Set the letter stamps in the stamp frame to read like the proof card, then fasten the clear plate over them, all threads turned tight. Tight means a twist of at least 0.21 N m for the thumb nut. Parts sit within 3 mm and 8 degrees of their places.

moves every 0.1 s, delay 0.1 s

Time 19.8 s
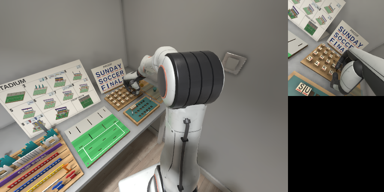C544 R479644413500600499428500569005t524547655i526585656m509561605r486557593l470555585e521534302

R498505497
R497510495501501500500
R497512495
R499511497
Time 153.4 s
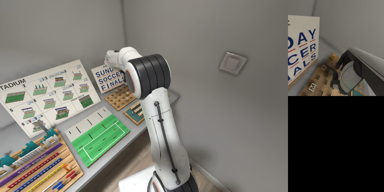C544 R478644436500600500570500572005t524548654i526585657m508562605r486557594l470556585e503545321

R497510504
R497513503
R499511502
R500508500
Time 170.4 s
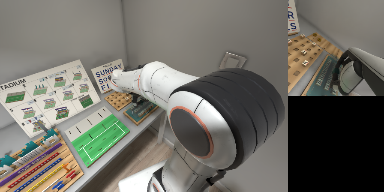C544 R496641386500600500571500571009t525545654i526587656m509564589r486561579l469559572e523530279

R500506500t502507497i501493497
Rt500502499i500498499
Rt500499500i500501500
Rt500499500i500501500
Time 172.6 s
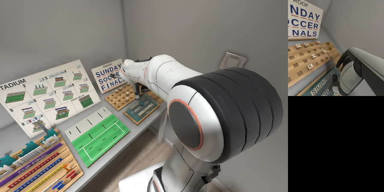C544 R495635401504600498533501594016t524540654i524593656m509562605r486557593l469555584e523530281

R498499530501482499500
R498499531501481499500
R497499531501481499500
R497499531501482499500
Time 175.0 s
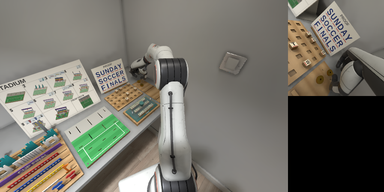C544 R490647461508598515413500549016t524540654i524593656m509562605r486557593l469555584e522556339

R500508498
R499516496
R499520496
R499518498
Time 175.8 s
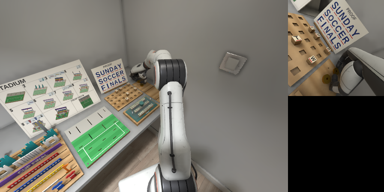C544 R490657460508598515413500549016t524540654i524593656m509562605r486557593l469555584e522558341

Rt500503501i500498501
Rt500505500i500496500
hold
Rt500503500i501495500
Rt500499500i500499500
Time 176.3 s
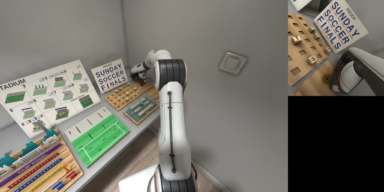C544 R490657460508598515413500549011t524544655i525590656m509562605r486557593l469555584e522558341

Rt500501499i500497499m500500497r500501498l501501498
Rt501504497i501495497m500499495r500500496l501501496
Ri501496498r500500496
Rt501506498i501495499m500500495r500500496l501501496
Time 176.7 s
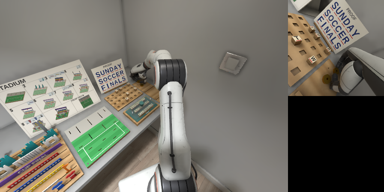C544 R490657460508598515413500549010t525544654i525589655m509561602r486557590l470556581e522558341

Rt500503500i500497500m500500495r499500496l501501497
R500498499t500501500i500498500m500500496r499500496l500501497
R500496499t500502500m500500496r500501496l500500497
R500492500m500501497l500501497
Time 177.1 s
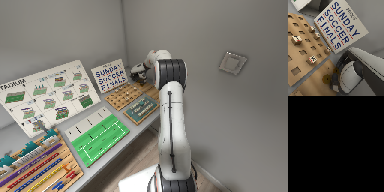C544 R490657459508598515413500549010t525543654i525589656m509561596r486557586l470557578e522558341

R500484500r500502498l500500499
R501476498500501500500m500501500r499502500
R504464492500502500500
R507458484499503500500
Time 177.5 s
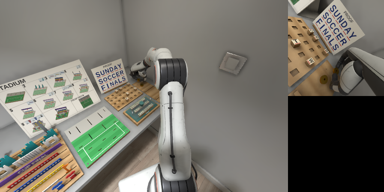C544 R490649459508598515413500550011t525543655i525589656m509562594r486559583l469558576e522554337

R511462472500505500500m500500501
R515473460500505500500t500503499m500500499
R517484454499505500500t500504499i501497499r500500498l501501499
R519491452499505500500t500505498i501496498m500501497r500501497l501501498
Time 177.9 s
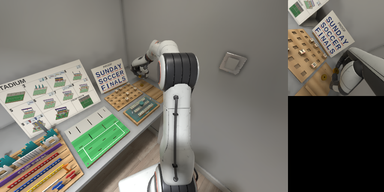C544 R495635446509598515417499555011t525543655i525589656m509563594r486560584l469558576e524541320

R520496451499505500500i501495498m500501497r500501497l500501497
R520498450499505499500t500505498m500501497
R519501450498506499500r500501498
R519503451498506500500t500506498i500494498
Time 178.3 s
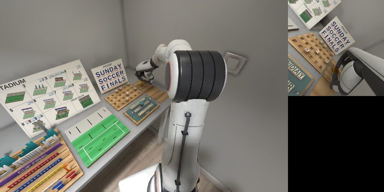C544 R504633425510598515422498562011t525544654i525589656m509564590r486560580l469559573e525533299

R519505452498505500500m500500499
R518508454498505499500
R512513467498505499500
R507515482
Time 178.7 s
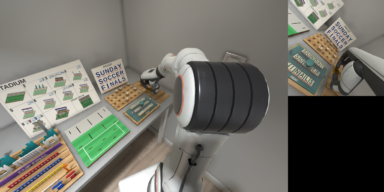C544 R511636405511598514427499568011t524544654i525588656m509564589r486561580l469559573e525530283

R503510493499501499500
Rt501505498i501495498
R500500499499500500500t501504499i501496499
Rt500502499i500498499m500500501r500500501
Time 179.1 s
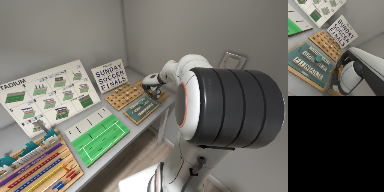C544 R512640403512598513428499570011t525544654i525589656m509564589r486561580l469559573e525530283

Rm500499503r500499502l501499502
Rt500502499m500499504r500499503l501499503
R499501498m500499504
R498502497
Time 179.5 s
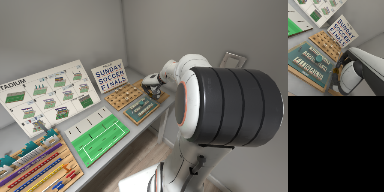C544 R512640403512599512428500570011t524544654i525589657m509563592r486560582l469558575e525530283

R498503496r500499501l501500501
R498503496
R499503497
R500504499
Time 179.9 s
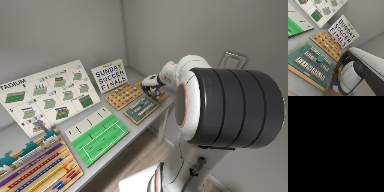C544 R511641401512599512428500570011t524544654i525589657m509562594r486559584l470558576e525530282

R500505500
R500505499
R500505499
R501505499
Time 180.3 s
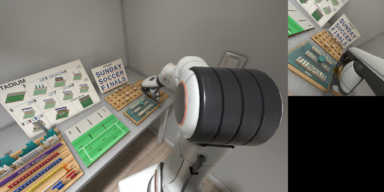C544 R511644401512599512428500570011t524544654i525589656m509562594r486559584l470558576e525530283

R501504499
hold
R500500500
hold
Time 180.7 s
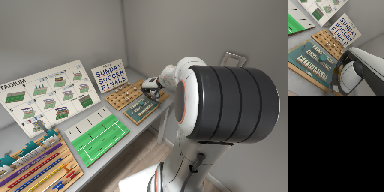C544 R511645401511599512428500570011t524543654i525589656m509562594r486559584l470558576e525530284

hold
Rt500502500
R499499500t500501500i500499500
R499499500497500503500t500499500i500501500
R500500500493500506500t500499500i500502500
R501501501491500508500t500498500
R501500501492500508500
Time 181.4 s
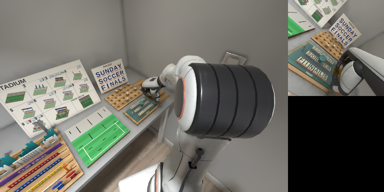C544 R511645401506600506428500570013t524542655i525590656m509562594r486559584l470558576e526531289

hold
Ri500501500m500500502r500500502l500499501
Rm500499506r500498504l500499502
Rm500499508r500497505l500500504
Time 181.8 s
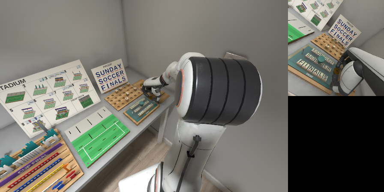C544 R511645401500600500428500570015t524541655i525591656m509562595r486559585l469557577e526531291

Rt500504500i500497500m500500509r500499508l501499508
Rt500506500i500495500
hold
Rt500499500i500499500
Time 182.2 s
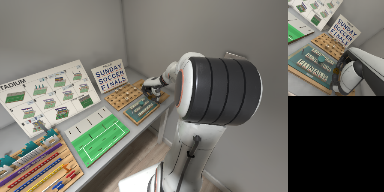C544 R511645401500600500428500570010t524543655i525589657m509562605r486557594l470556585e526531291

Rt501501498i501498498m500500498r500500499l500500498
Rt501504497i501495497m500499495r500500496l500500496
Rl501500496
Rt500505499m500500495r500500496l501501496
Rt500505499m500500495r500500496l501501496
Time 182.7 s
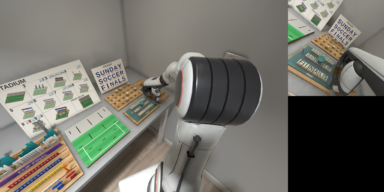C544 R511646401500600500428500570010t525543654i525588656m509561601r486557590l470556581e526531291

Rm500500496r500500496
Rm500500496r499501496l500501497
Ri501495499m500500496r499501496l500501497
Rm500500496r500501496l500501497
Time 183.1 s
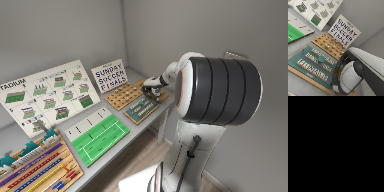C544 R511646401500600500428500570010t524544654i525588656m509561594r486558584l470558576e526531291

Rm500501496r500501496l500501497
hold
Rm500502498r499502498l500501498
hold
hold
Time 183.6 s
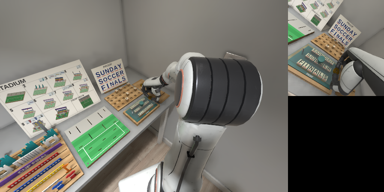C544 R511645401500600500428500570011t524544655i525588656m509564589r486561580l469559572e526531291

Rm500501499r500502499
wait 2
Rt500502499i500498499m500499502r500499502l500500501
Rt500496500i500504500m500499504r500498503l500499503
Rt498495500i502505500m500499504r500498504
Rt493497500i507503500m500500504r500499503l501499503
Rt488502500i512498500m500500503r500500503
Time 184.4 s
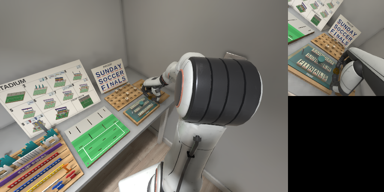C544 R511645401500600500428500570016t523540655i527592656m509563593r486559583l469558575e526531291

Rt485506500i513494500m500500503l501500502
Rt490507500i509493500r500500502
Rt497507499i502494499m500500502l501500501
Rt503508499i497493498r500499502l500500501
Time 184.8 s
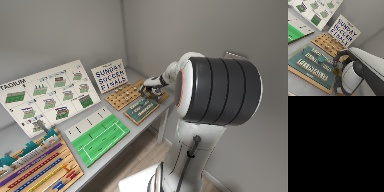C544 R511645401500600500428500570007t507546655i541586657m509563596r486559586l469558577e526531291

Rt506508499i495492498
Rt506506499m500500501l500500501
R500500500t506504499i496496499
R500500500499500500500t507504498i496497498
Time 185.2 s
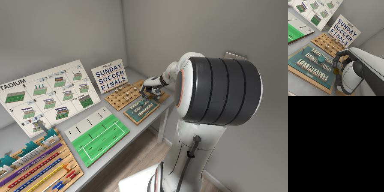C544 R511645401500600500428500570002t510549655i539582657m509563598r486558587l469558578e526531291

Rt508503498i494497497
Rt509504497i494497497m500500501r500500501l501500501
Rt510504497i494497497
R500500499t510505498i494496498
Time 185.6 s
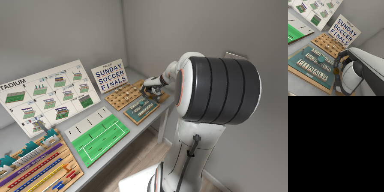C544 R511645401500600499428501570007t516545655i533585657m509563599r486558588l469558579e526531292

Rt509506498i495496498
Ri496495498
Rt503499500i498502500
Rt501495500i499505500
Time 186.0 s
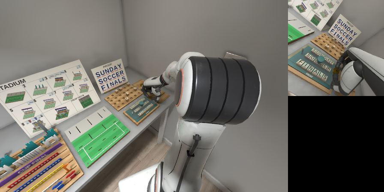C544 R511645401500600499428501570009t523544655i525587657m509563599r486558589l470558579e526531292

Ri501505500
Rt496497500i505503500
Rt489501500i510499500
Rt485504500i513495500
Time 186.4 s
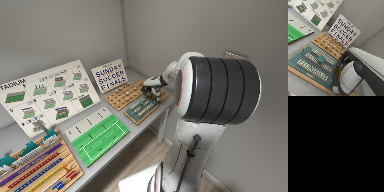C544 R511646401500600499428501570017t521540655i529592657m509563599r486558589l470558579e526531292

Rt487506500i511494500
Rt494507499i505494499
Rt501508499i499493499
Rt506509498i496492498
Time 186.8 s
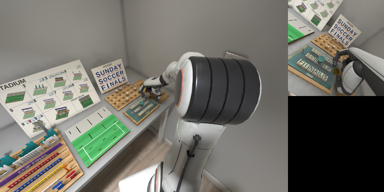C544 R511646401500600499428501570006t507547655i541585656m509563599r486558589l470558579e526531292

Rt507506499i496494498
hold
Rt507503498i496497498
Rt508503498i495497498
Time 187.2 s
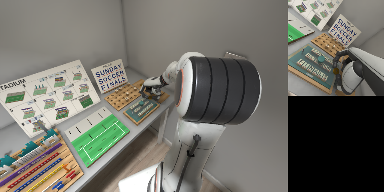C544 R511645401500600499428501570002t510549655i538582656m509563599r486558589l470558579e526531292

Rt509503498i494498498
Rt509503498i494498498
Rt509504498i494497498
Rt509505498i495496498
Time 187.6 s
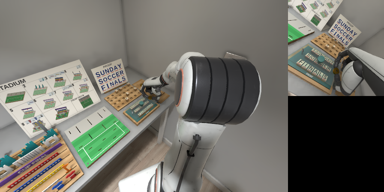C544 R511646401500600499428501570007t517546655i532586657m509563599r486558589l470558579e526531292

Ri496496498
Rt504499499i497502500
Rt502496499i498504500
Rt501495500i499505500
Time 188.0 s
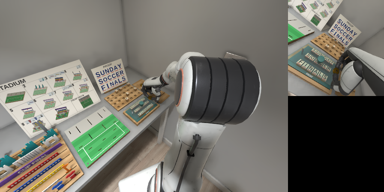C544 R511646401500600499428501570010t523544655i526587657m509563599r486558589l470558579e526531292

Rt498496500i502504500
Rt492499500i507501500
Rt487503500i513497500
Rt486506500i513494500
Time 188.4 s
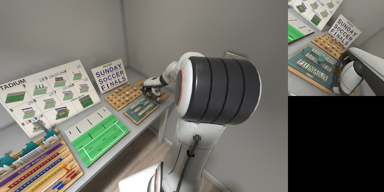C544 R511646401500600499428501570016t518540655i531592657m509563599r486558589l470558579e526531292

Rt491507500i508494500
Rt499507499i501493499
Rt504508499i496492498
Rt506508498i495492497
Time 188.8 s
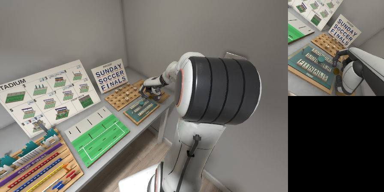C544 R511646401500600499428501570005t507547655i541585657m509563599r486558589l470558579e526531292

Rt506505499i497496498
Rt506504499i497497499
Rt507503498i496497498
Rt508503498i495498498
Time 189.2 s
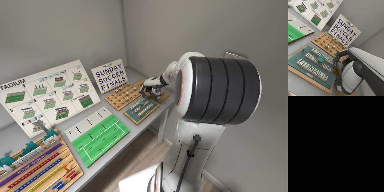C544 R511645401500600499428501570002t511549655i538582656m509563599r486558589l470558579e526531292

Rt509503498i494498498
Rt510503498i494498498
R500500499t510504498i494497498
Ri495496498
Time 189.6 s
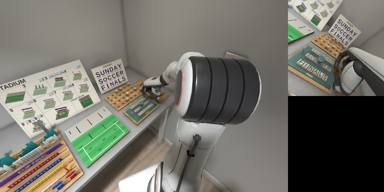C544 R511646401500600499428501570008t519545655i531586657m509563599r486558589l470558579e526531292

Rt506505498i496495498
Rt503497500i498503500
Rt502495500i500506500
Rt500495500
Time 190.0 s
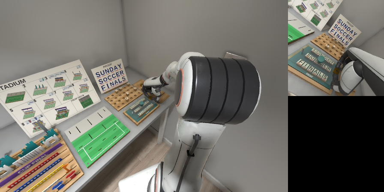C544 R511646401500600499428501570011t524543655i525588656m509563599r486558589l470558579e526531292

Rt494497500i505502500
Rt488501500i511498500
Rt485505500i514495500
Rt489507500i511494500
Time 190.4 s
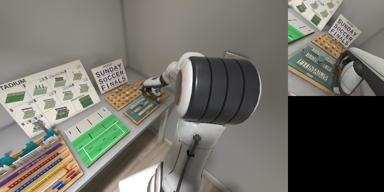C544 R511646401500600499428501570015t515540655i534591657m509563599r486558589l470558579e526531292

Rt496507499i504494499
Rt502508499i497493499
Rt506509498i495492498
Rt506506499i496494498
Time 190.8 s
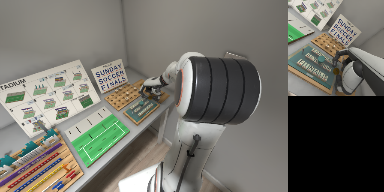C544 R511646401500600499428501570002t509549654i539582656m509563599r486558589l470558579e526531292

Rt506504499i497496498
Rt506503498i496497498
Rt507502498i495498498
Rt508502498i494498498
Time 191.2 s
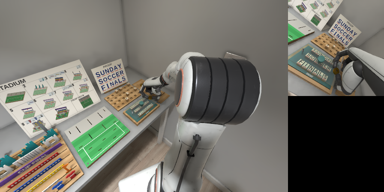C544 R511646401500600499428501570002t511549655i537582656m509563599r486558589l470558579e526531292

Rt510503498i494498498
Rt510504498i494497498
Rt509505498i495496498
Rt507505498i496495498
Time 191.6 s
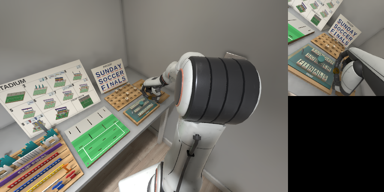C544 R511646401500600499428501570008t520545655i529586657m509563599r486558589l470558579e526531292

Rt503498500i497502500
Rt502496500i499504500
Rt501495500i500505500
Rt497496500i504503500
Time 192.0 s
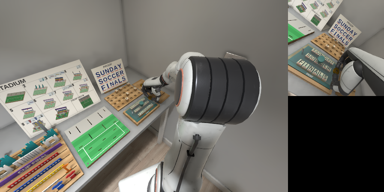C544 R511646401500600499428501570012t524543655i525589657m509563599r486558589l470558579e526531292

Rt491500500i509500500
Rt486504500i513496500
Rt486506500i512494500
Rt492507499i506494499
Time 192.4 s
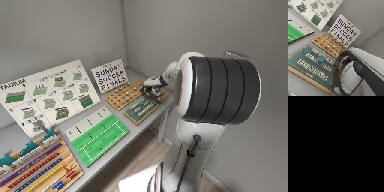C544 R511646401500600499428501570013t512542655i537589657m509563599r486558589l470558579e526531292

Rt500507499i500494499
Rt505509498i496492498
Rt506508499i496493498
Rt506504499i497496498
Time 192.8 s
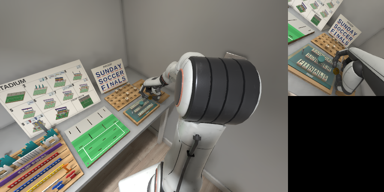C544 R511646401500600499428501570001t509550654i539581656m509563599r486558589l470558579e526531292

Rt506503499i496497499
Rt507502498i495498498
Rt508502498i494498498
Rt509503498i494498498
